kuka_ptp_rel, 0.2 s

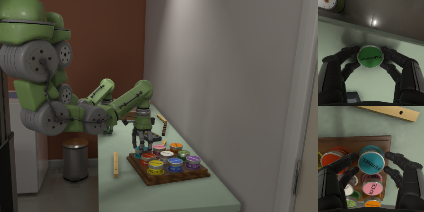R joints -45 14 50 44 126 140 69, 445 160 67, 0 -1 -100, -20 98 -1, 58, tips 19 -37 147, 18 37 147, -18 37 147, -18 -37 147. L joints 62 4 43 62 54 -141 -84, 298 602 15, 0 0 -100, -22 98 0, 43, tips 19 28 147, 18 -31 146, -18 -31 146, -18 28 146. Torso joints 721. Base. Camera 274 -1037 515, 19 96 -21, 98 -19 4

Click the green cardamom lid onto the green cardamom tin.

R: PTP_REL {A1 0.03, A2 -0.14, A3 2.53, A4 -1.08, A5 -1.92, A6 2.57, A7 -1.96}
R: GRIP(58.8)
L: PTP_REL {A1 -0.06, A2 -0.81, A3 2.47, A4 -0.47, A5 1.77, A6 -2.35, A7 1.83}
L: GRIP(28.3)
